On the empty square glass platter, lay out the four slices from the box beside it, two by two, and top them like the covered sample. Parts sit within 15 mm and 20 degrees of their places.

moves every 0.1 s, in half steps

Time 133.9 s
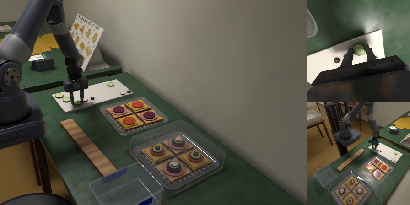C530 R412691564500600500416500445037e401552539

R498470499
R498484499
hold
hold
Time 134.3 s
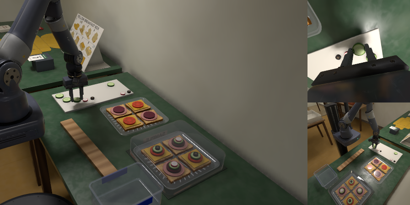C530 R412687564500600500416500445037e400549537

R501498498
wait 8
R520498493
R546496489
R575492483
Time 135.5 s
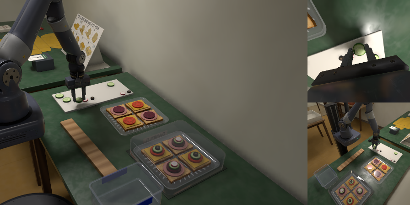C530 R417687563500600500416500445037e403549536

R597492480
R607492477
R611492475
R612494476
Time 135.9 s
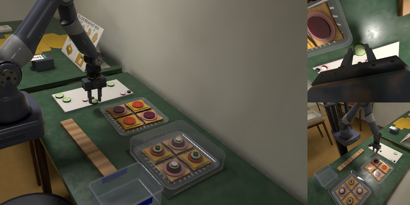C530 R439685559499600500416499445037e415551529

R609496477
R609496477
R611496478
R609496477
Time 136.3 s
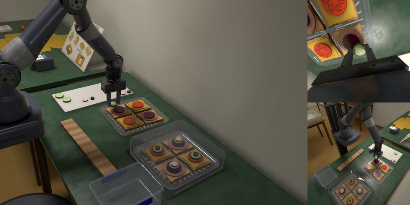C530 R463684554499600500416499445037e427556523

R609496477
R609496477
R607498477
R605498479
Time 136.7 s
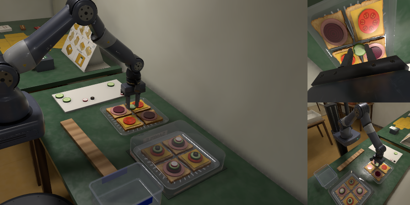C530 R487684549499600500416499445037e437564518

R597500480
R575506483
R551514488
R528520493
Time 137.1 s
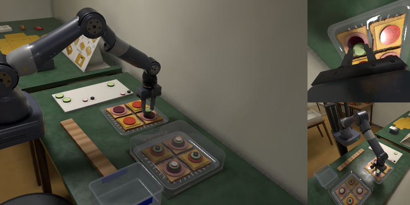C530 R504686546499600500416499445037e445575515

R510522497501500498514
R501514498
R500504500
hold
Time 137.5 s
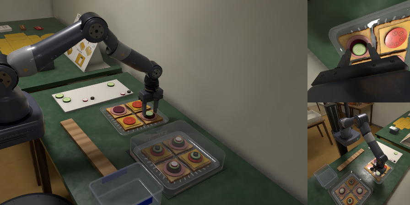C530 R505689545500600500416500445051e447578515

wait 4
R498498499
hold
hold
R492482507
R484468518
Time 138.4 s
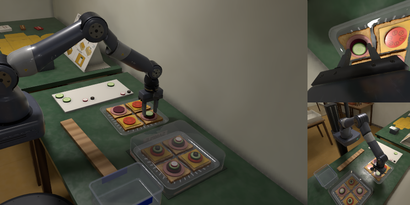C530 R505688546500600500416500445051e446577515

R464468545
R443482570
R434492586
R431500586
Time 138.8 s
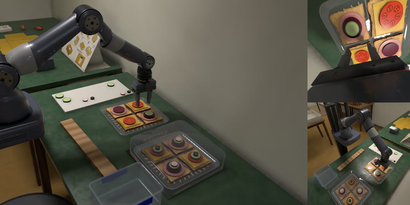C530 R495683560500600500416500445051e440572522

R431502586
R434500586
R433500587
R434500586
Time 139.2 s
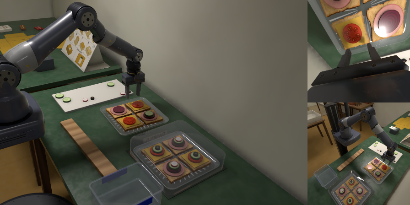C530 R480684579500600500416500445051e432573533

R434502586
R434502586
R435502584
R432500584
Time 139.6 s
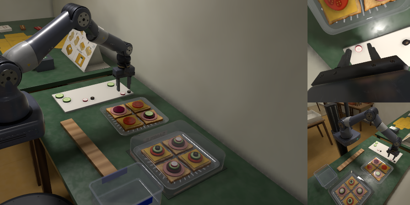C530 R466685598500600500416500445051e424577543

R432500584
R436500582
R440502577
R447502568
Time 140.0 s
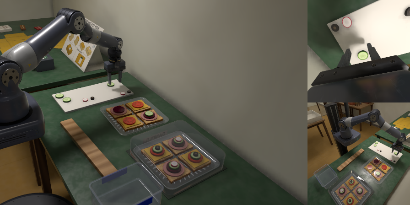C530 R452685616500600500416500445051e416584552

R461500549
R477498528
R489498512
hold
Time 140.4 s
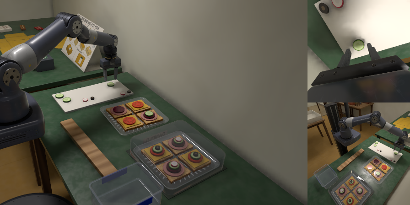C530 R446685624500600500416500445051e412589556

R501498498
hold
hold
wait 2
R501498496
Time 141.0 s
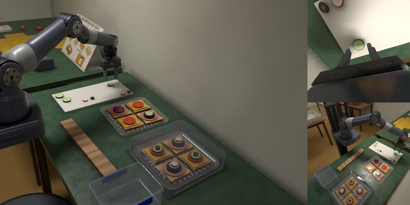C530 R447685624500600500416500445051e412589556

hold
hold
hold
R500514497
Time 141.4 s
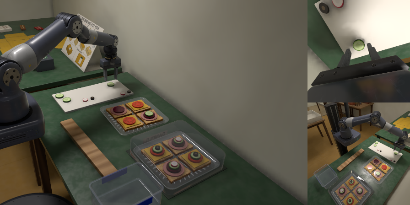C530 R447686624500600500416500445051e412589556

R500532497
R498540496
R500532497
R500518497
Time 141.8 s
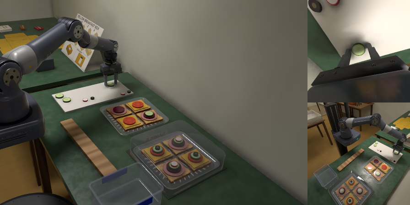C530 R447694624500600500416500445051e413594557

hold
hold
R500498497500500500486
hold
hold
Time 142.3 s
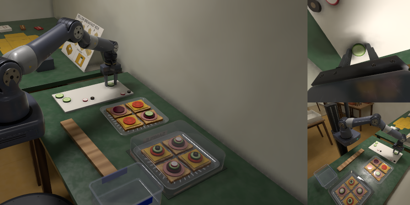C530 R447694624500600500416500445042e413595557

hold
R498494499
R498482499
R500468497
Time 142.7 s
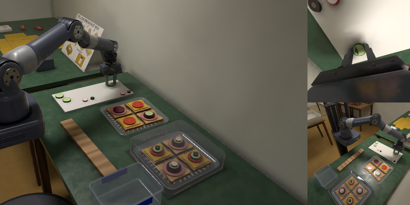C530 R446693624500600500416500445038e413594557

R500464497
R500468497
R500484497
R501492498
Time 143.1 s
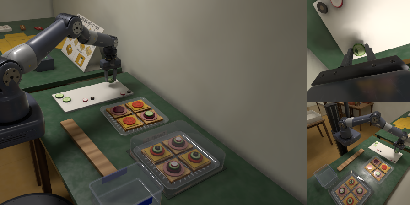C530 R447687624500600500416500445038e412590556

hold
R500498497
hold
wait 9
R507496478
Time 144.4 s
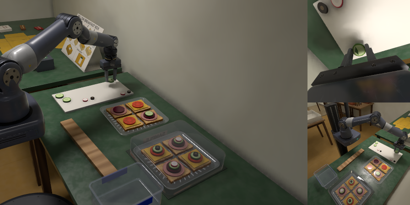C530 R447687624500600500416500445038e413590556

R516496455
R528494426
R536494405
R540494393
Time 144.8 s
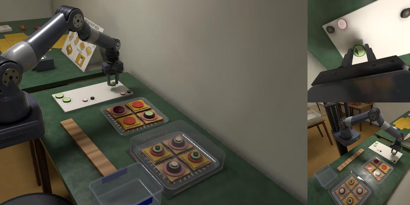C530 R452686609500600500416500445038e416579550

R540494393
R541494391
R541494391
R540494393
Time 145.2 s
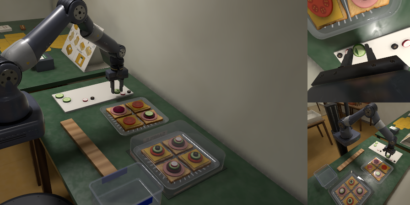C530 R461685587500600500416500445038e423568539

R541494391
R539494390
R539494390
R540494393
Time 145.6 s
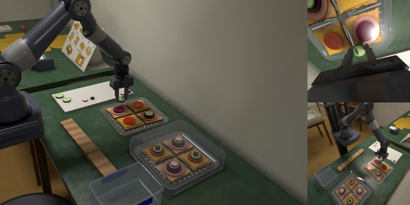C530 R470685563500600500416500445038e429561527

R540494393
R540496393
R538496399
R530502415
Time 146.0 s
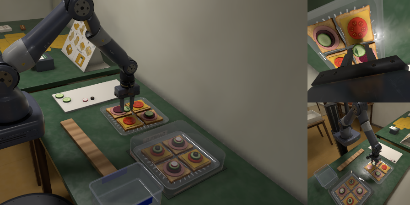C530 R478684540500600500416500445038e435558514

R522510437
R515522459
R507528478500500500514
R502518491
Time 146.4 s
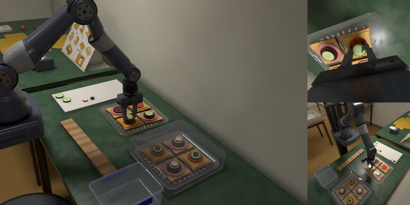C530 R482688531500600500416500445044e439560509

hold
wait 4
R498500499
R497500500
hold
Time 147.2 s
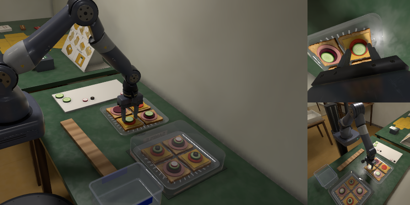C530 R482689531500600500416500445052e439561509

hold
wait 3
R490484503
R478470509
R448470523
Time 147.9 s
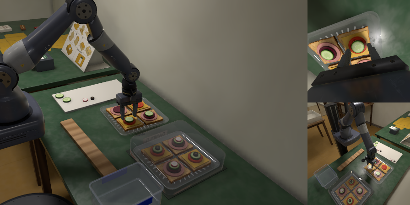C530 R480686532500600500416500445052e437558510

R418482536
R405492544
R403498547
R402500544
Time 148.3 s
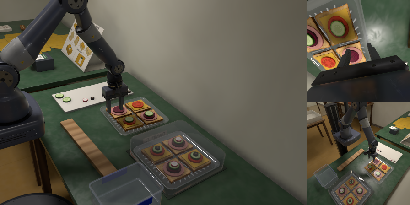C530 R461684541500600500416500445052e427552517

R403500543
R402502544
R404502546
R404502546
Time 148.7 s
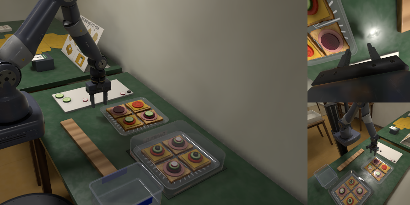C530 R440685551500600500416500445052e417549525

R402500544500500500500
R405500544
R404500546
R405502544
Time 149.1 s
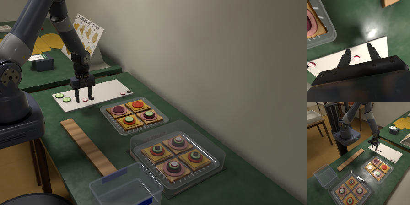C530 R420685562501600500416500445052e404548534

R403502543
R410502540
R423500537
R444500525
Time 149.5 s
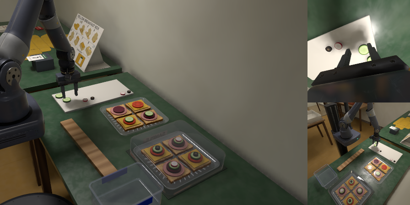C530 R400686571501600500416500445052e391549540

R468500513
R485498506
hold
hold
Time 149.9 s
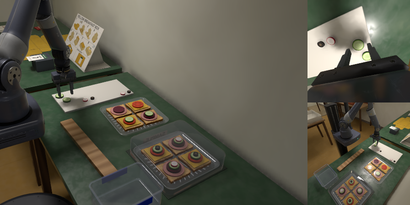C530 R396686573500600500416500445052e388549541

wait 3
R502500497
hold
hold
R501498498
hold
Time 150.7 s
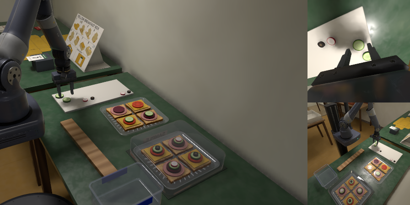C530 R396686573500600500416500445052e388549541

R501502498
R501516498
R501532498
R500538497
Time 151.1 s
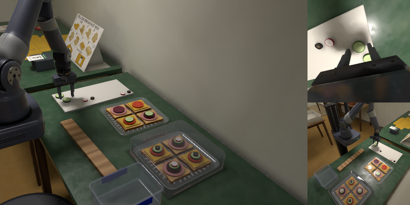C530 R396690573500600500416500445052e389552544

R500532497
R500518497
hold
hold
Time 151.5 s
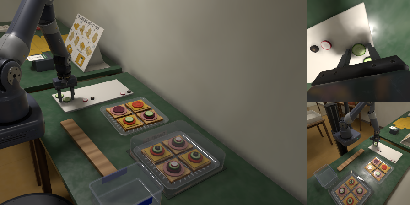C530 R396694573500600500416500445052e390555547

R501498498500500500486
hold
hold
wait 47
R500496497
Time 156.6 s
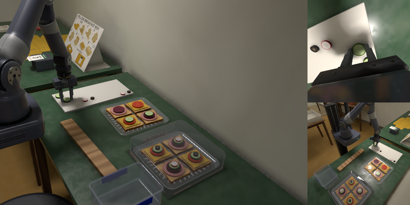C530 R396694573500600500416500445038e390555547

R500482497
R500470497
R500466497
R500472497
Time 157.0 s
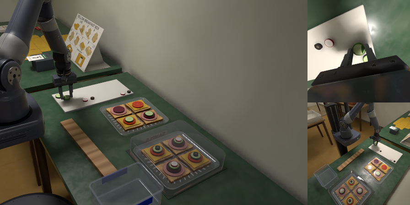C530 R396689573500600500416500445038e389551543

R501484498
hold
hold
hold
R500498497
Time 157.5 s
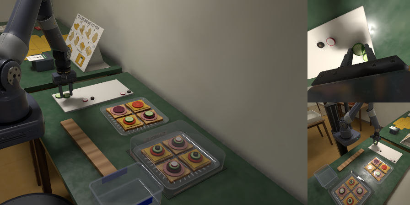C530 R396687573500600500416500445038e389550542

hold
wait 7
R521498498
R545498496
R575496493
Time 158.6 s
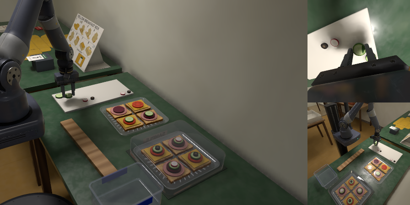C530 R401687573500600500416500445038e392550542

R598496493
R611494495
R611494495
R612494493
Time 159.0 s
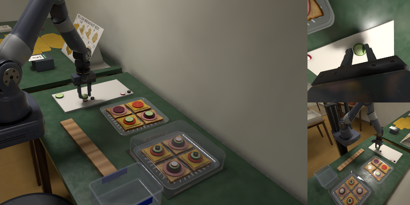C530 R423686572500600500416500445038e405552537

R609496494
R612494493
R610496492
R608494493
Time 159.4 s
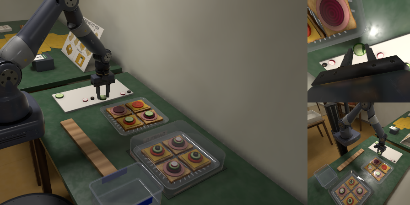C530 R447685571500600500416500445038e418557533

R610494492
R609494494
R609496494
R605496493
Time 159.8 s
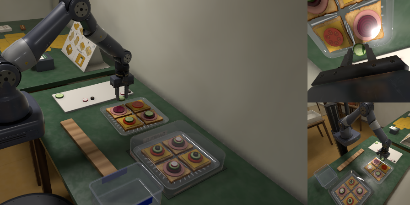C530 R472684569500600500416500445038e429564530

R595498493
R574506495
R552514497
R528522499
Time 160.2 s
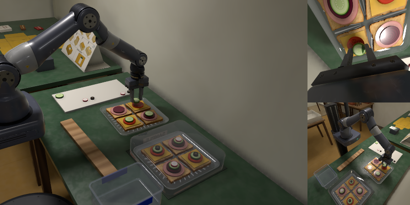C530 R488686569500600500416500445038e437574528

R511522498500500500514
R503514500
hold
hold
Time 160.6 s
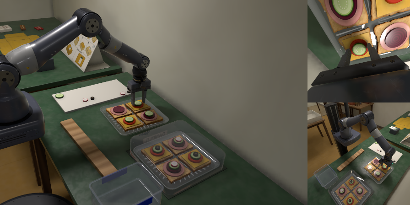C530 R490689569499600500416499445052e438577528

hold
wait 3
R497498498
hold
hold
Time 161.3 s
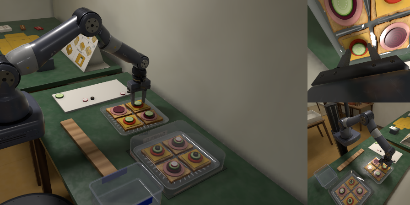C530 R490689569500600500416499445052e438577528

hold
R490482500
R477468501
R444470505
R411484509
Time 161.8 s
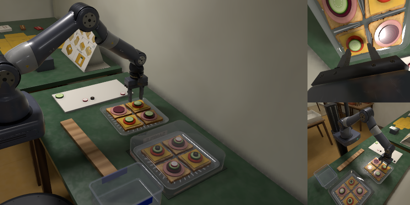C530 R484685569500600500416500445052e434571528

R396492513
R393496510
R394500511
R392500512
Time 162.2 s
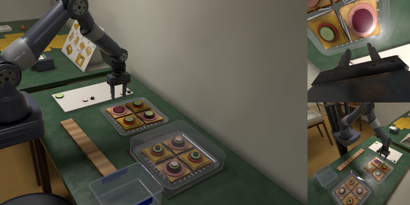C530 R461684572500600500416500445052e424561532

R393500510
R393500510
R394502511
R394500511
